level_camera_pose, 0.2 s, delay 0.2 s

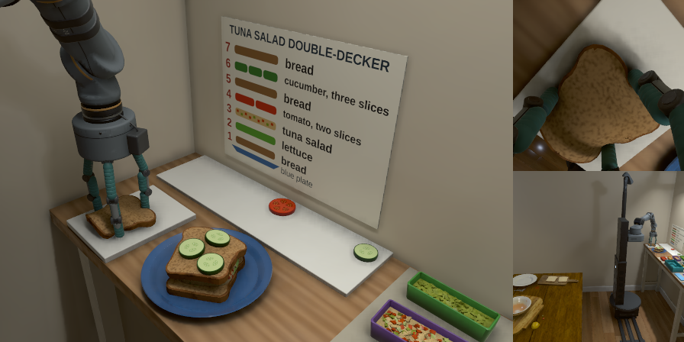R -247 483 691, 0 100 2, 76 -1 65, 83. Camera 507, 0 49 87, 100 -1 0
R438621423500600502576499565083

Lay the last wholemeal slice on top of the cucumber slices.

R438614423500600501576499565082
